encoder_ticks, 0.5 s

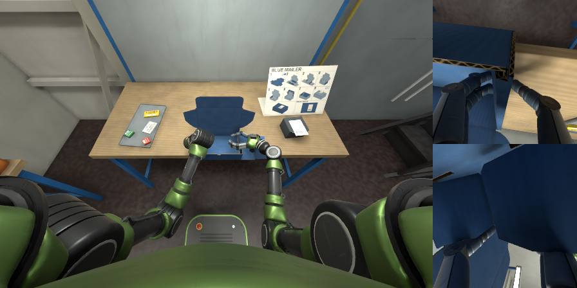R joints 10 -4 100 68 -47 -163, 555 -88 880, 26 95 -19, -96 28 9, 31, tips 0 -24 145, 12 24 146, -12 24 147. L joints -24 6 109 -43 -106 -73, 535 110 836, 39 -7 -92, 1 100 -8, 28, tips 0 18 145, 12 -29 147, -12 -27 147. Torso joints 564. Base. Head 0 58. Camera 99 -1 1556, 53 0 -85, 0 -100 0
2157,2000,3189,2821,1517,189,31,0,-24,145,12,24,146,-12,24,147,1774,2113,3288,1555,842,1219,28,0,18,145,12,-29,147,-12,-27,147,564,0,0,2048,2049,2707

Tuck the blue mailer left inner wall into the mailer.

2158,2000,3168,2848,1522,169,31,0,-24,145,12,23,146,-12,24,147,1829,2100,3318,1653,860,1214,9,0,9,145,12,-28,146,-12,-27,147,564,0,0,2048,2049,2707
